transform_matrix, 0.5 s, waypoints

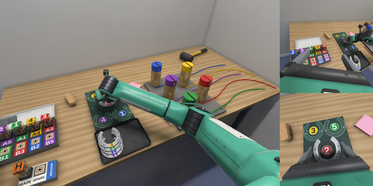R 769 -64 852, 59 5 -81, 9 -100 0, 94. L 561 287 1054, 73 -35 -59, -39 -92 6, 110. Camera 135 -26 1415, 71 -25 -65, -33 -94 0
right matrix: 0.804 0.089 0.588 0.769 0.073 -0.996 0.050 -0.064 0.590 0.002 -0.807 0.852; gripper: 0.094
left matrix: 0.563 -0.387 0.730 0.561 -0.185 -0.920 -0.345 0.287 0.805 0.059 -0.590 1.054; gripper: 0.110

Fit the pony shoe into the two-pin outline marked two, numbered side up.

right matrix: 0.798 0.091 0.596 0.769 0.077 -0.996 0.049 -0.062 0.598 0.007 -0.801 0.849; gripper: 0.085
left matrix: 0.562 -0.388 0.730 0.561 -0.186 -0.920 -0.345 0.286 0.806 0.058 -0.590 1.054
